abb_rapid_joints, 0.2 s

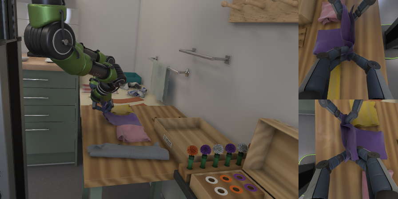R joints -49 -3 75 43 -76 19, 274 163 73, 18 59 -79, 97 0 23, 0, tips 0 -5 142, 12 8 146, -12 6 145. L joints 40 -13 85 4 -111 -58, 273 261 73, 24 -60 -77, -96 0 -30, 0, tips 0 5 143, 12 -6 145, -12 -7 145. Torso joints 818. Camera 199 -919 455, 25 93 -28, 97 -23 10
T_ROB_R: MoveAbsJ [-48.6,-2.7,75.4,43.0,-76.3,19.3], vmax, fine, tool0;
T_ROB_R: g_MoveTo 0.0;
T_ROB_R: Set_thumb [0.0,-4.6,142.0];
T_ROB_R: Set_index [11.5,7.6,145.8];
T_ROB_R: Set_middle [-11.5,5.6,144.6];
T_ROB_L: MoveAbsJ [39.7,-12.6,85.0,4.4,-111.0,-58.1], vmax, fine, tool0;
T_ROB_L: g_MoveTo 0.0;
T_ROB_L: Set_thumb [0.0,5.2,142.5];
T_ROB_L: Set_index [11.5,-6.4,144.9];
T_ROB_L: Set_middle [-11.5,-7.1,144.7];
Set_torso [817.5];

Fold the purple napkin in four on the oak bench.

T_ROB_R: MoveAbsJ [-47.2,-2.7,78.3,41.0,-77.8,19.6], vmax, fine, tool0;
T_ROB_R: Set_thumb [0.0,5.1,137.1];
T_ROB_R: Set_index [11.5,-2.7,141.0];
T_ROB_R: Set_middle [-11.5,-1.4,141.3];
T_ROB_L: MoveAbsJ [38.4,-12.6,88.1,6.7,-111.5,-57.2], vmax, fine, tool0;
T_ROB_L: g_MoveTo 0.3;
T_ROB_L: Set_thumb [0.0,-4.9,137.4];
T_ROB_L: Set_index [11.5,2.4,140.9];
T_ROB_L: Set_middle [-11.5,1.6,141.0];
